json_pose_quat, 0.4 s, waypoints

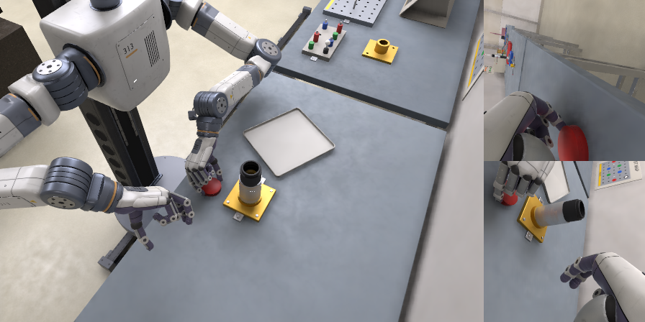R 473 -382 171, 53 -21 -82, 36 93 0, 76, tips 15 1 124, 23 92 125, 6 92 125, -10 40 66, -22 39 60. L 429 -162 15, 54 -16 -83, 29 96 0, 31, tips 15 -15 124, 16 -79 126, 6 -44 72, -10 -41 63, -21 -39 57. Base. Camera 758 -588 842, -28 52 -80, 88 47 0
{"right": {"position": [0.473, -0.382, 0.171], "rotation": [0.294, 0.175, 0.938, -0.056], "gripper": 0.076, "thumb": [0.015, 0.001, 0.124], "index": [0.023, 0.092, 0.125], "middle": [0.006, 0.092, 0.125], "ring": [-0.010, 0.040, 0.066], "little": [-0.022, 0.039, 0.060]}, "left": {"position": [0.429, -0.162, 0.015], "rotation": [0.291, 0.142, 0.945, -0.043], "gripper": 0.031, "thumb": [0.015, -0.015, 0.124], "index": [0.016, -0.079, 0.126], "middle": [0.006, -0.044, 0.072], "ring": [-0.010, -0.041, 0.063], "little": [-0.021, -0.039, 0.057]}, "base": [0.000, 0.000, 0.000]}

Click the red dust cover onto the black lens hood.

{"right": {"index": [0.024, 0.093, 0.125], "middle": [0.007, 0.093, 0.126], "little": [-0.021, 0.039, 0.060]}, "left": {"position": [0.435, -0.163, 0.063], "rotation": [0.298, 0.138, 0.944, -0.044], "gripper": 0.016, "thumb": [0.019, -0.057, 0.110], "index": [0.021, -0.038, 0.111], "middle": [0.006, -0.044, 0.067], "ring": [-0.010, -0.040, 0.059], "little": [-0.021, -0.039, 0.054]}}
